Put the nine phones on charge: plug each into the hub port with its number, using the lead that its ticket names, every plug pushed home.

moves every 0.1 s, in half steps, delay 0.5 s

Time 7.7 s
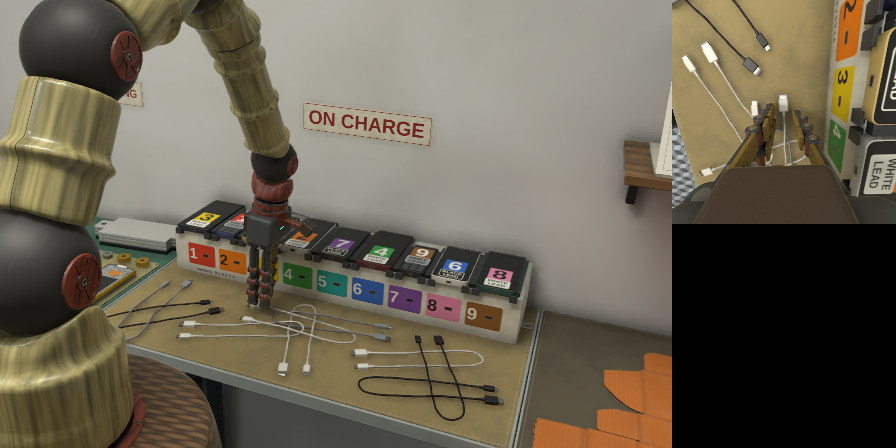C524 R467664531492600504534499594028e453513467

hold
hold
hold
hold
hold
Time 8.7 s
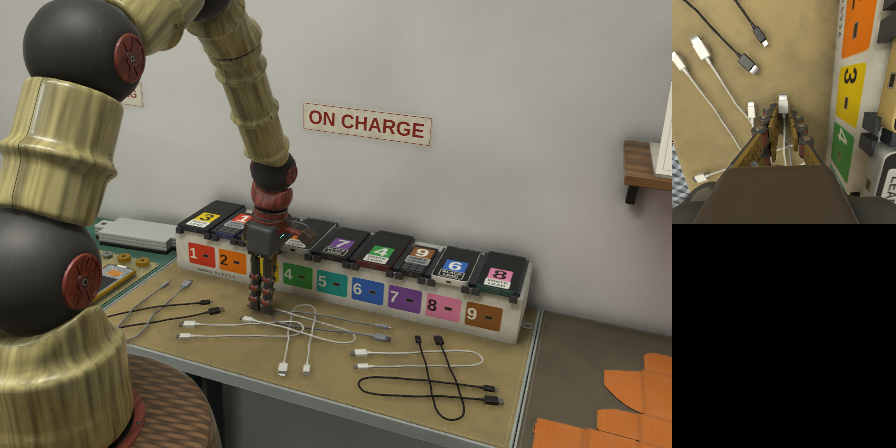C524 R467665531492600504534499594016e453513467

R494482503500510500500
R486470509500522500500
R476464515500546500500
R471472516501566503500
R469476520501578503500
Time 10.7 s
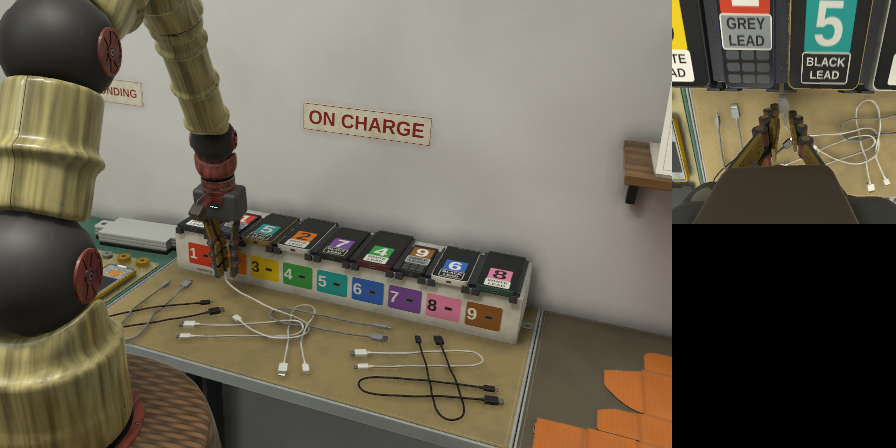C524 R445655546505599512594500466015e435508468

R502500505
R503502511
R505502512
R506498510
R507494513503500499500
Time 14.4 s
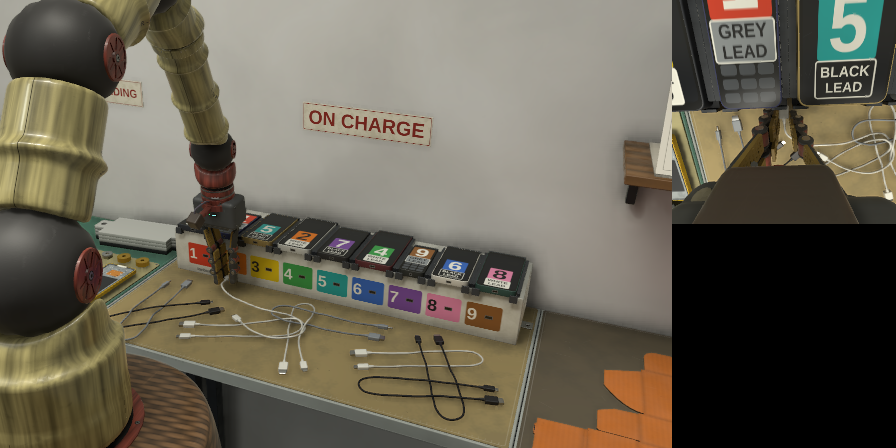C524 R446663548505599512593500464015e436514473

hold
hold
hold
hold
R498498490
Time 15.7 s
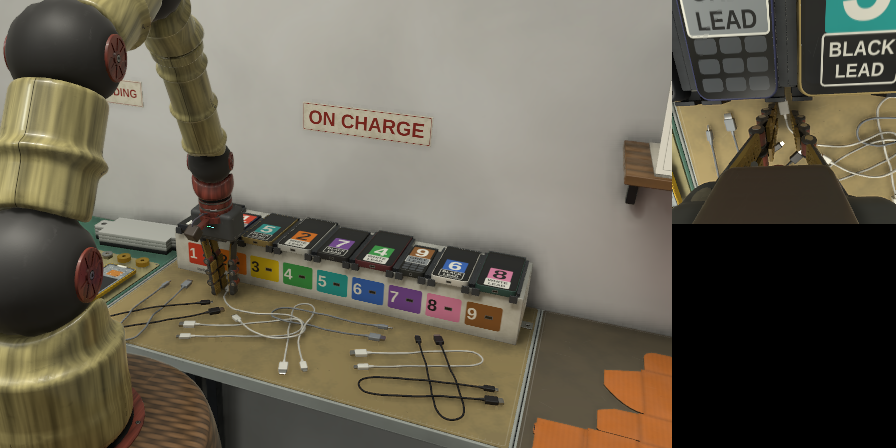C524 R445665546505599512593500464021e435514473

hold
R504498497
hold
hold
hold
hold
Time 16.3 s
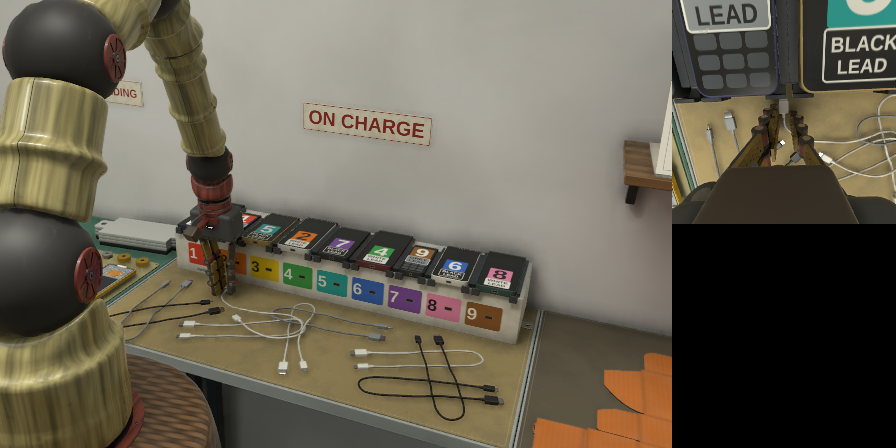C524 R445666546505599511593500464016e435514473

R498472492
R497446489
R500434500
R505448507
R507472513500500500500
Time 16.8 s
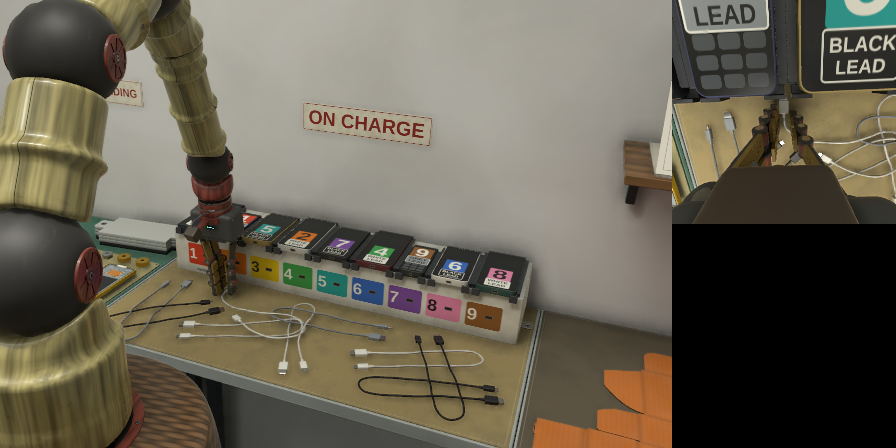C524 R445666546505599512593500464015e435514473

R504490509
hold
R501498498
hold
hold
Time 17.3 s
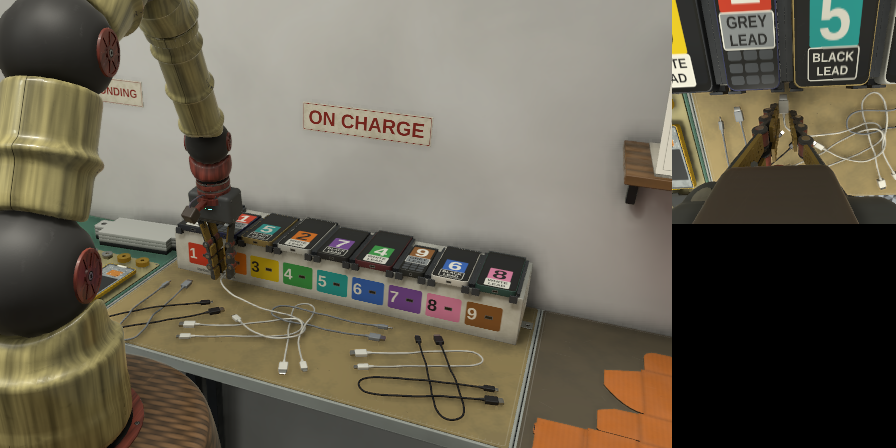C524 R445655546505599512593500464015e435508468

hold
R503496506
R506496514
R508494520502500501500
R508494518
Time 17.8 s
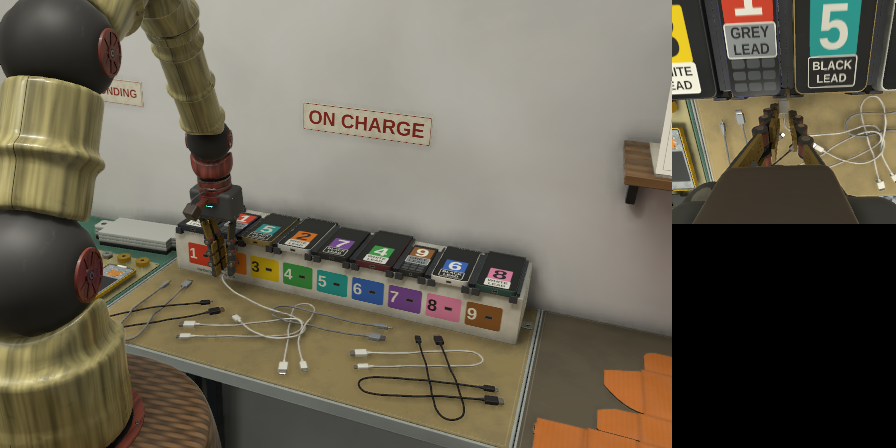C524 R445655547505599512593499465015e435508468

R506492514504500500500
R508492515505500498500
hold
hold
hold
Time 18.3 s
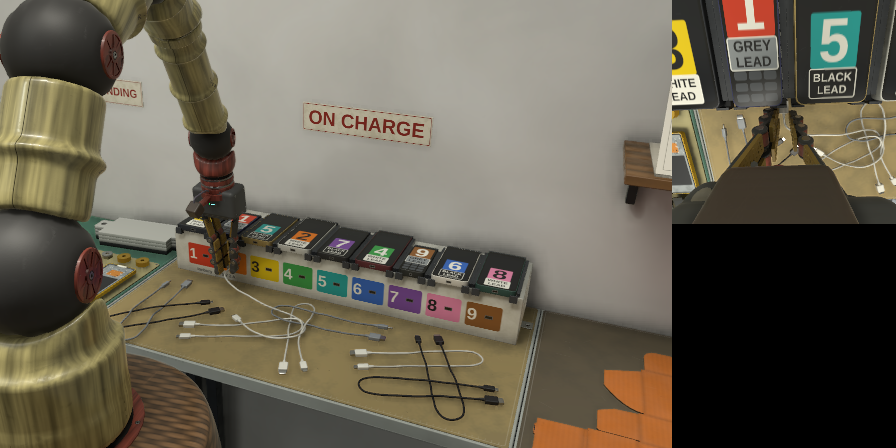C524 R446655550504599512594500465015e435510470

R510490519
R513490527508500498500
R513490527
hold
hold
R504492509504500500500
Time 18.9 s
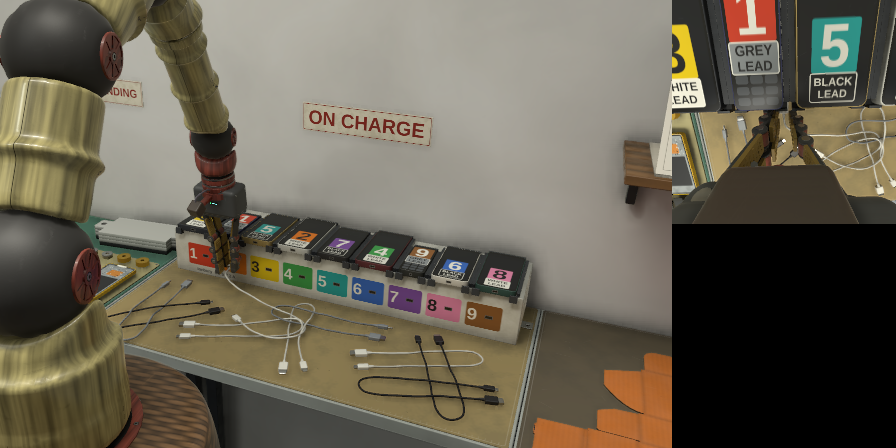C524 R446655550505599512594500465015e436510471

R502496501502500501510
R501496498500500500508
hold
hold
R501496498503500499500
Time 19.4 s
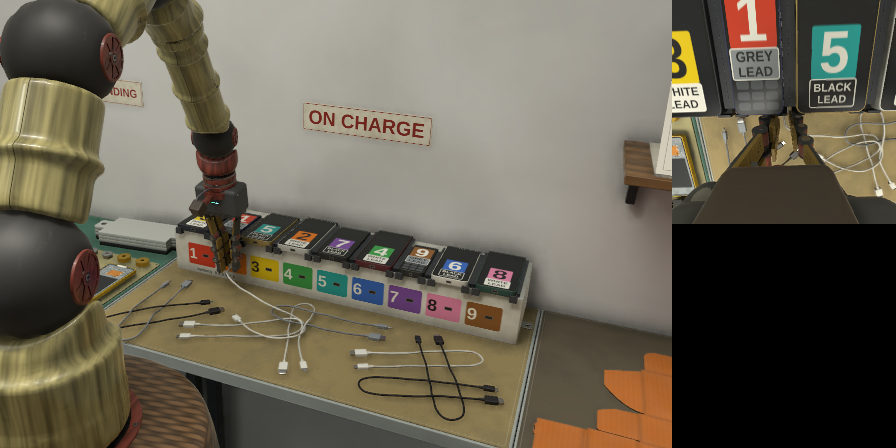C524 R447655551505599512594500465015e436511471

hold
R501492494
R498480487
R497468480500502500500
R504462471500510500500
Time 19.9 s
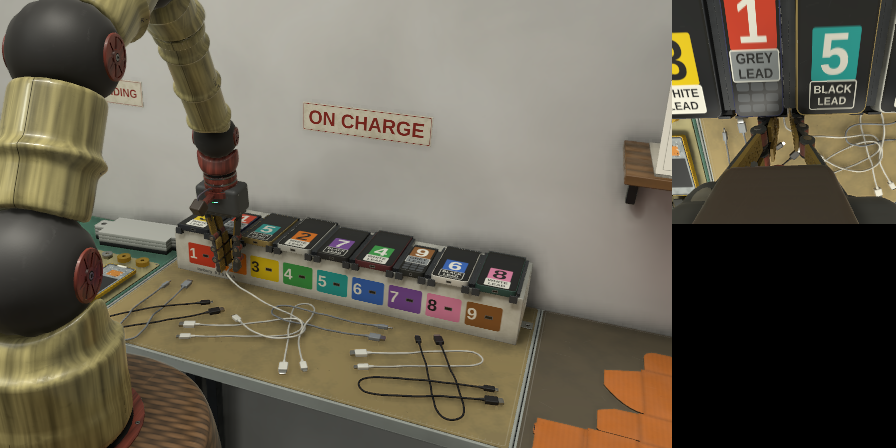C524 R447655552505599512594500466024e436510471

R514466462500522500500
R524472451500544500500
R529474445500564500505
R534478441499576502500
R534482441499580502500
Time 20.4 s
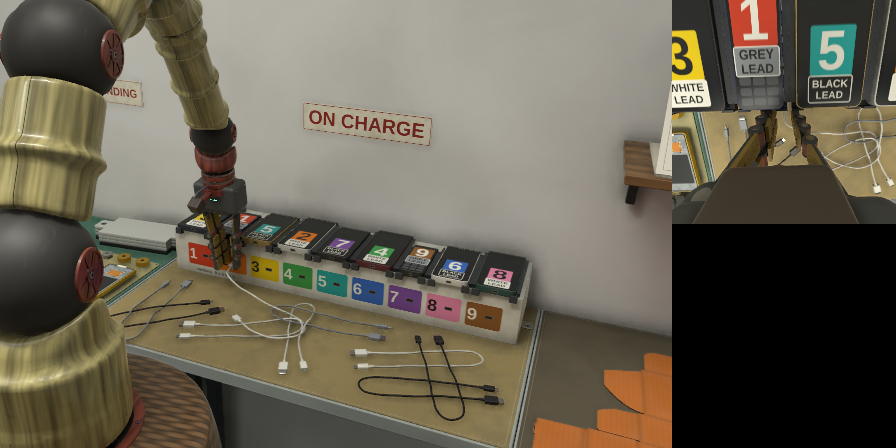C524 R446651549505599512594500465023e435506467

R536488437499580502500
R536492437498580499500
R535492439498580499500
R535496439500580500500
R536498437500580500500
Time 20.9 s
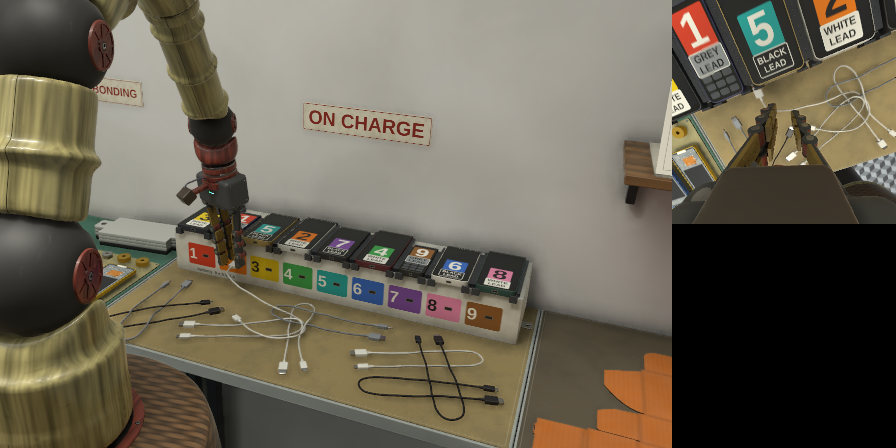C524 R452645537509599509567501426023e437499459

R536500437500580500500
R535502439500580500500
R535506439500580500500
R535510439497580501500
R535512439497580501500
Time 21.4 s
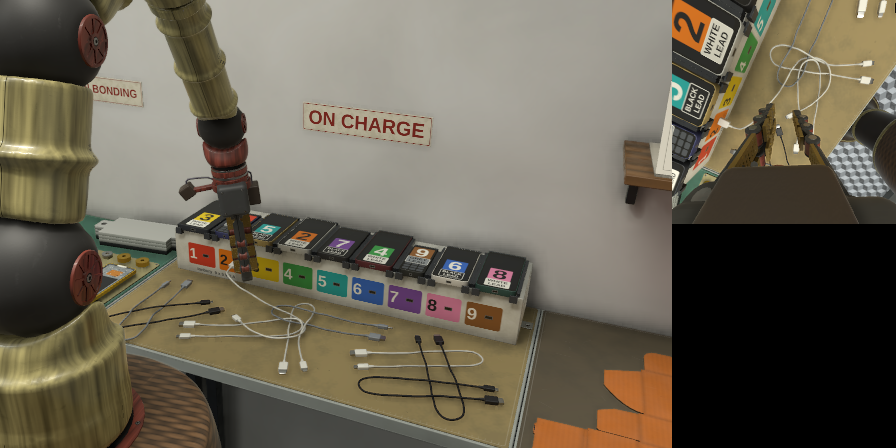C524 R461644522512599502505501400028e440496453

R534514441500580500500
R532514440501580498500
R531516442500578500500
R529518441498578499500
R527520449498572499500
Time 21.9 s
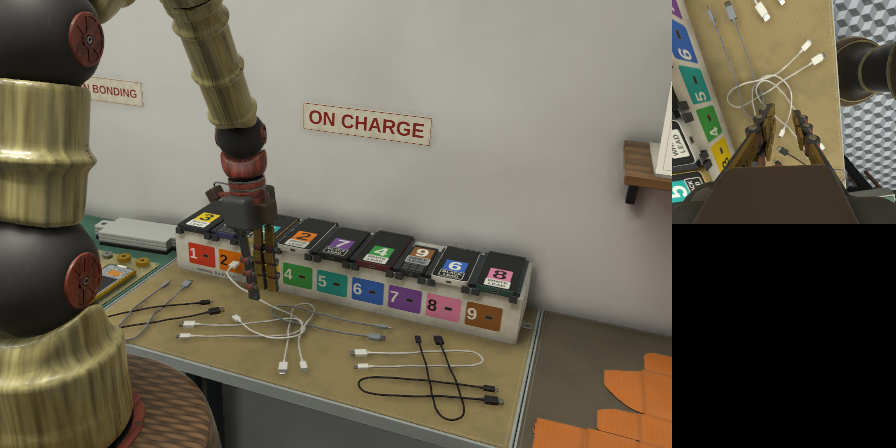C524 R469646507510599493440500420028e445495449

R523518456500562500500
R519514465500542500500
R513510471500524500500
R509504482
R503500490500504500500
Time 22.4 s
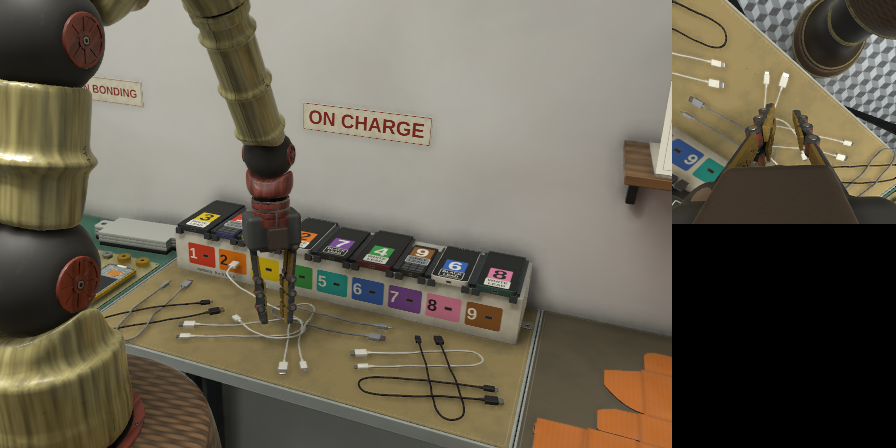C524 R477651493503599489403500477028e452496446

hold
hold
hold
hold
hold
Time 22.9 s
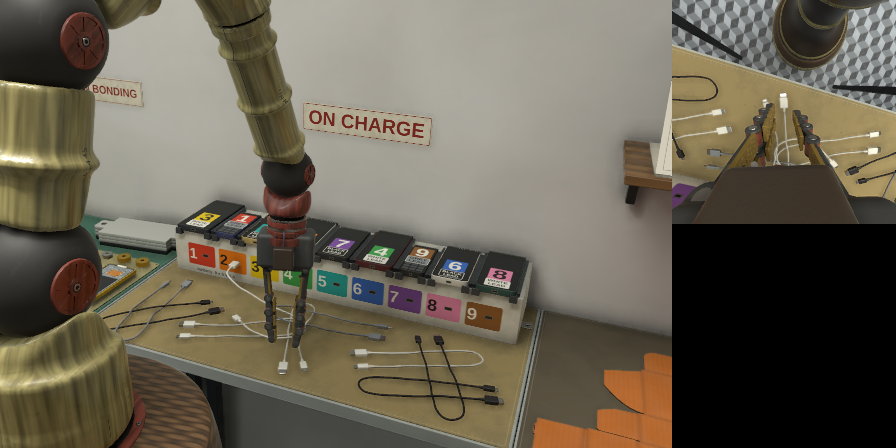C524 R481655486499599489400500504028e456497444

R498498499
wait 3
R498498499501500498496
R498502499
R498514499501498498500
R497528501503496499500
R496544503504494500500
R497552501504494500500
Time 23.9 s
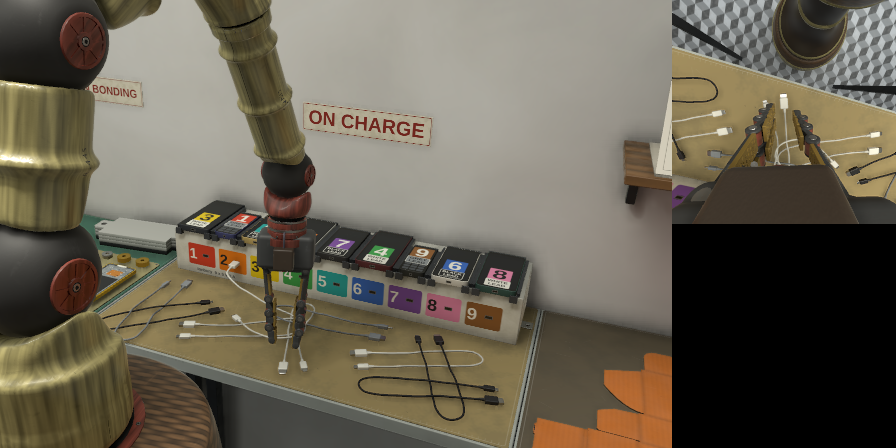C524 R481655486500599489400500504028e456497444

R498538499
R499520497
hold
hold
hold
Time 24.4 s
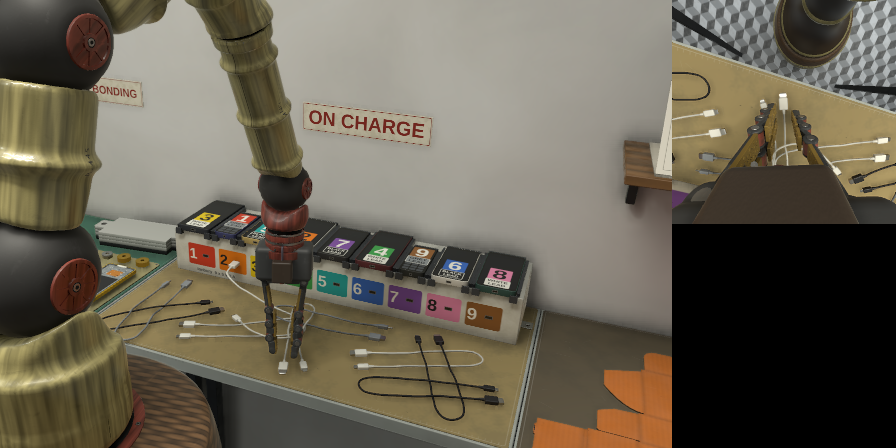C524 R481663487500600491400500501024e458503449

R499500497499500502476
hold
hold
R499500497500500500500
hold
hold
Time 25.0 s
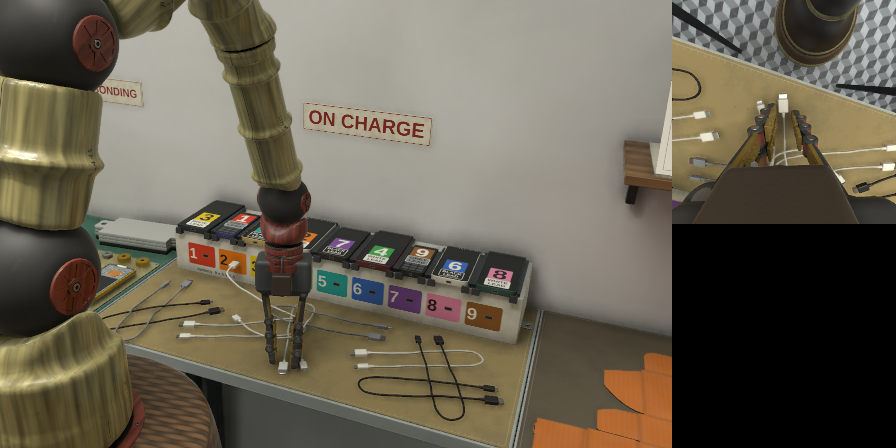C524 R481666487501600492400501500024e458504450

hold
hold
hold
hold
R498486508500490500500
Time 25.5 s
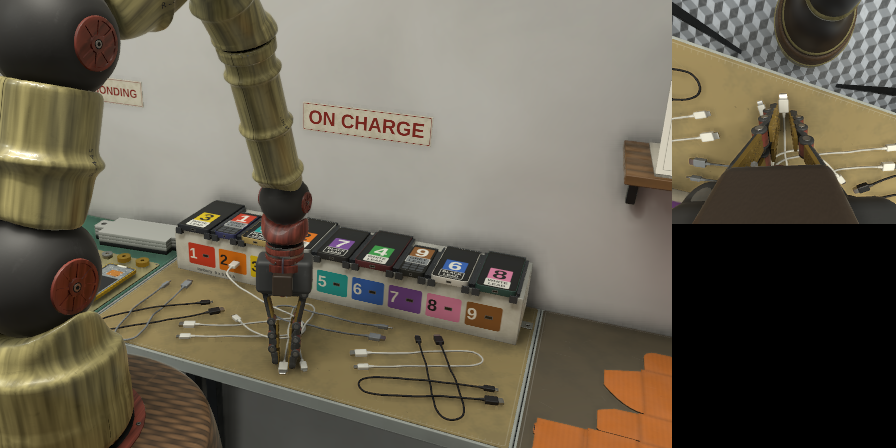C524 R481666487501600491400501500015e458504450

R499476520500478500500
R500470534500454500500
R499476536500432500500
R500482538500418500500
R500484538500416500500
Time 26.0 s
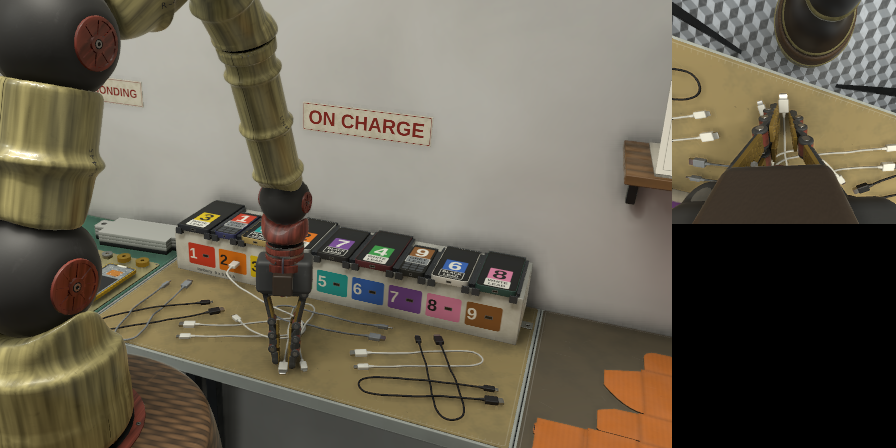C524 R481666487500600491400500500015e458504450

R501484541498418499500
R501484541501418498500
R499486540501416498500
R500486538500416500500
R501486541500416500500
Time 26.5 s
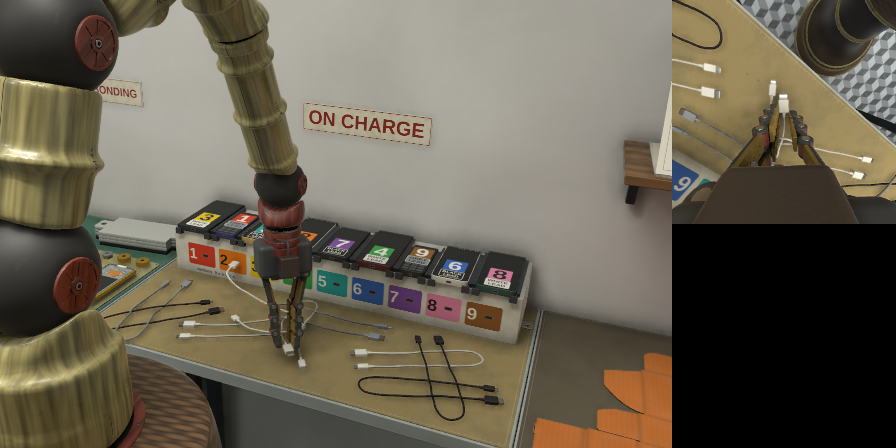C524 R481661496505600492413501451015e455503452

R500486543500418500500
R500488543501418498500
R499488540501416498500
R499488540501416498500
R499488540501416498500
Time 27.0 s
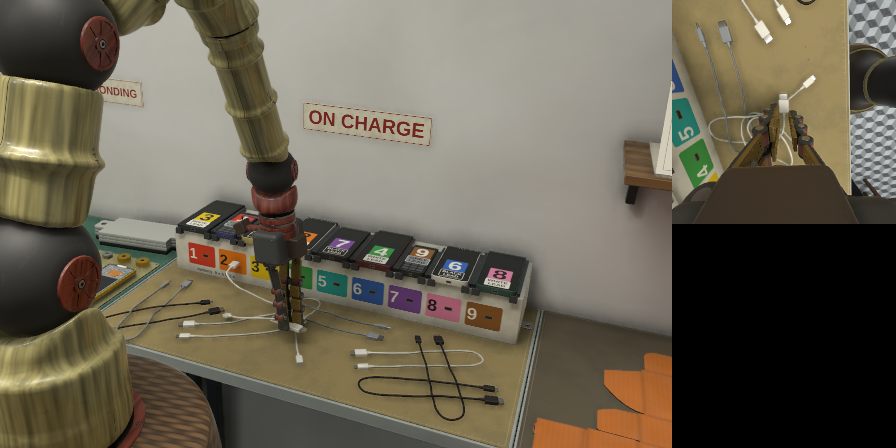C524 R481658506510599497467500406015e452502454

R501490541502416501500
R501490541502416501500
R501492541501416498500
R500494543501420498500
R500498543503438499500
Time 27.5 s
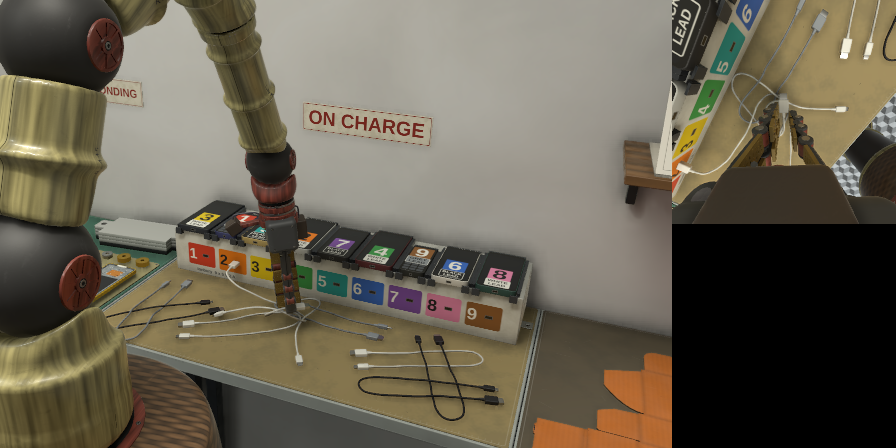C524 R481655517511599505537500407015e452502456

R499502540502460501500
R500502525500482500500
R500500513500494500500
R499498502
hold
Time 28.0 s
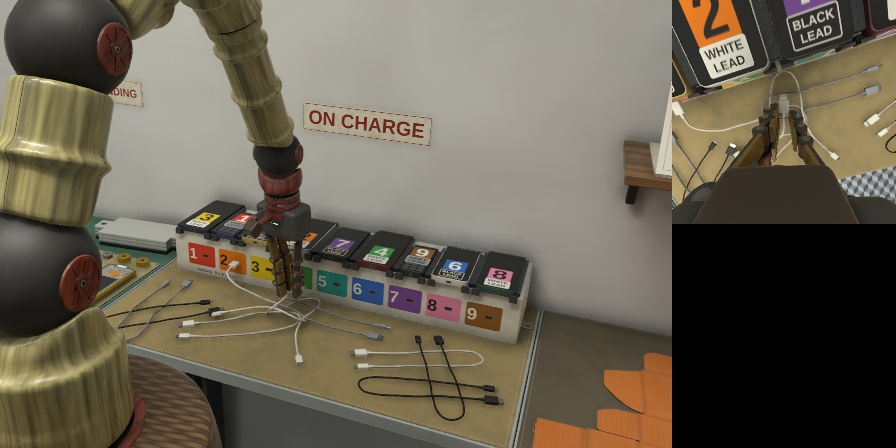C524 R480654528506599511588500453015e453504459

hold
R503496506
R506498514500498500500
R507496517503498499500
R507496517
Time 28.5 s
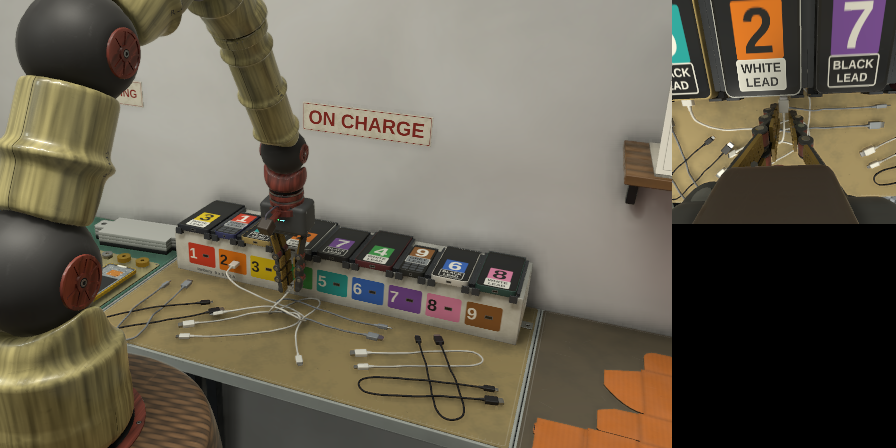C524 R480655533505599512593500464015e454506461

R509492521505500498500
R514490530
R512490529506500497500
hold
hold
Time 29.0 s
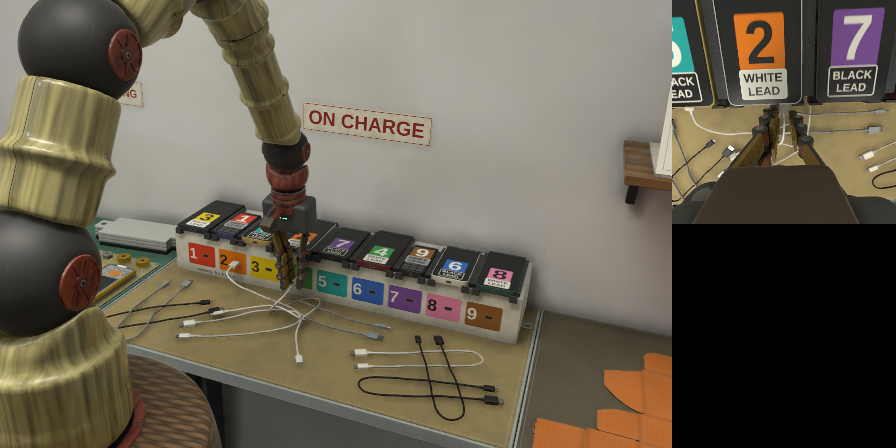C524 R481655536505599512594500465015e454507463

R504494509504500500500
R500494500500500500510
R499496497500500500508
R499496497
hold
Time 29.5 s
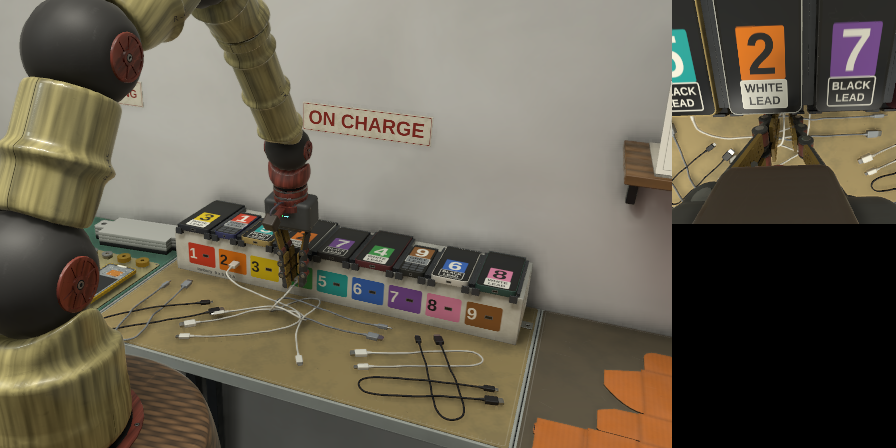C524 R482655537505599512594499465015e455509464

hold
hold
R500492496
R497482489
R492468482500498500500
